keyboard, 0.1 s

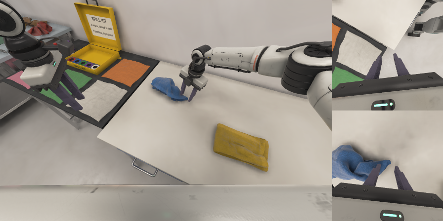R 115 507 465, -9 99 9, 71 12 -70, 50. L -321 338 281, 0 100 0, 24 0 -97, 42. Base. Head 0 54. Camera 1351, 0 81 58, 100 0 0

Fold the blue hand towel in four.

R> f5 w1 k1 q1 l1 x3
